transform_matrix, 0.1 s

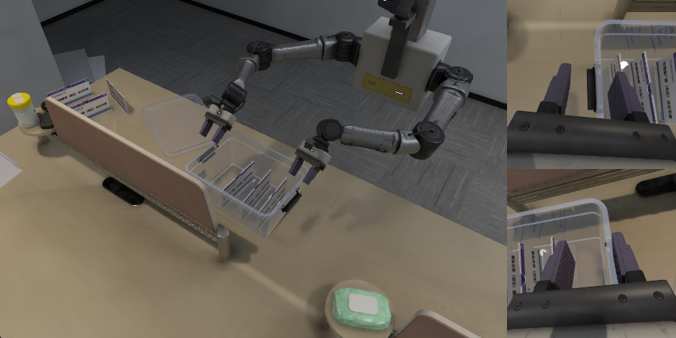R 760 -391 994, 82 -2 -57, -3 -100 0, 48. L 749 -22 1006, 78 -9 -62, -17 -98 -7, 48. Base. Camera 1552 363 1940, -57 -40 -72, -58 81 1
right matrix: 0.569 -0.026 0.822 0.760 -0.017 -1.000 -0.020 -0.391 0.822 -0.002 -0.569 0.994; gripper: 0.048
left matrix: 0.599 -0.166 0.783 0.749 -0.159 -0.983 -0.087 -0.022 0.785 -0.072 -0.615 1.006; gripper: 0.048
base: 0.000 0.000 0.000

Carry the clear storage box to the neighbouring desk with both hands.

right matrix: 0.562 -0.026 0.826 0.756 -0.017 -1.000 -0.020 -0.406 0.827 -0.003 -0.563 0.999
left matrix: 0.572 -0.070 0.817 0.759 -0.062 -0.997 -0.042 -0.037 0.818 -0.027 -0.575 1.003
